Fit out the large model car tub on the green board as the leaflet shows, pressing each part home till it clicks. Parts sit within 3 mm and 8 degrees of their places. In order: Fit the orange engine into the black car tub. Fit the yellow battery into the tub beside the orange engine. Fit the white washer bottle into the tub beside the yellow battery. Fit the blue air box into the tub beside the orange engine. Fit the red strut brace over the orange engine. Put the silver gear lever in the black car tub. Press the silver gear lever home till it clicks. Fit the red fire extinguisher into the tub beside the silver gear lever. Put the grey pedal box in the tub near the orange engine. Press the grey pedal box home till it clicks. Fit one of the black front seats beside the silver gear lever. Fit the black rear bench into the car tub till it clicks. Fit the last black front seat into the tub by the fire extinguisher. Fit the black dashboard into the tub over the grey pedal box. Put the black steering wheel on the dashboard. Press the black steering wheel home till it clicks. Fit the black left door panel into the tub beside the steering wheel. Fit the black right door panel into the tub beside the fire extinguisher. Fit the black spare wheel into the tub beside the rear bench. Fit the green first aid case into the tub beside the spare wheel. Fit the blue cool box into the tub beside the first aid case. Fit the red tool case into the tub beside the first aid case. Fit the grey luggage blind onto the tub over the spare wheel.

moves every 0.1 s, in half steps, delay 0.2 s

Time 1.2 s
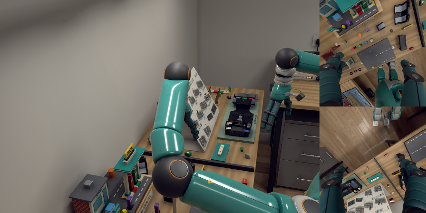C528 R604656510499600500424499435126t500425646i512574647m488574647e668627536 L510645458499600501576500565126t500575645i512426647m488426647e505622392

R498476502e492492499 L500478502e504476501
R498494502498500500500e494502499 L497496504498500498500e504480499
R498504502e496504499 L497504504
Re496508501 L498508502
hold
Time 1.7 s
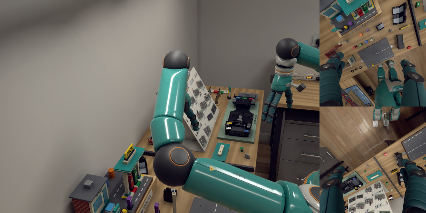C528 R604651511499600499424499435126t500425646i512574647m488574647e667625536 L510640459500600500576500565126t500575645i512426647m488426647e506615392

R500494500
hold
B502498499
B507495497
B514490495
